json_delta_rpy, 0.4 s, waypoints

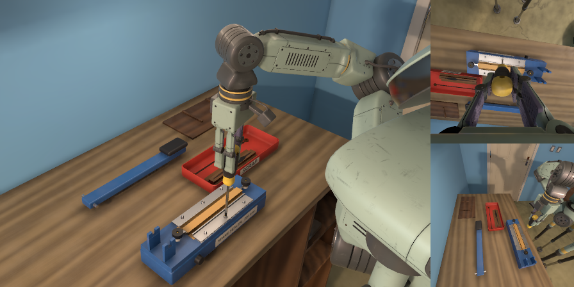R 509 116 241, 1 0 -100, -41 91 -1, 31. Base. Camera -89 557 793, 68 -46 -57, -53 -84 4

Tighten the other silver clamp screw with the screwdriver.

{"arm": {"position": {"x": -0.4, "y": -0.3, "z": -2.1}, "rotation": {"roll": 0.2, "pitch": 0.7, "yaw": -55.7}, "grip": 0.18}, "base": {"forward": 0.1, "left": 0.0, "turn_left": 0.0}}
